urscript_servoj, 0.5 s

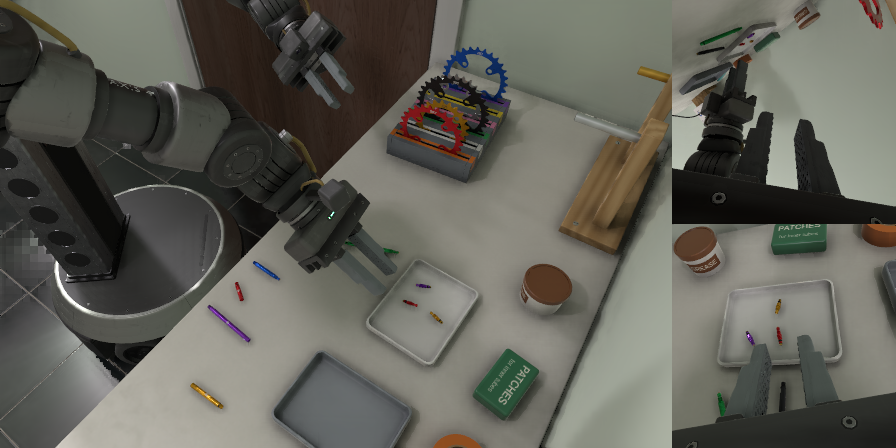R joints 82 61 -123 94 -19 -51 -41, 595 -558 52, 65 -43 -63, -55 -84 0, 24. L joints 36 -14 -51 66 -19 -13 -23, 565 -289 141, 42 -89 -17, 69 19 70, 20. Torso joints 761. Camera 527 -906 594, 3 63 -78, 100 -8 -3
servoj([1.4298, 1.0668, -2.1463, 1.6433, -0.3335, -0.8842, -0.7222]) # right
rq_move(199) # right
servoj([0.6346, -0.2364, -0.8818, 1.1515, -0.3278, -0.2299, -0.4052]) # left
rq_move(209) # left
set_torso([0.761])

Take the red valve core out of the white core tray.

servoj([1.3426, 1.0203, -2.1104, 1.5092, -0.2104, -0.8325, -0.8156]) # right
servoj([0.6361, -0.2360, -0.8810, 1.1554, -0.3309, -0.2354, -0.4021]) # left
set_torso([0.760])
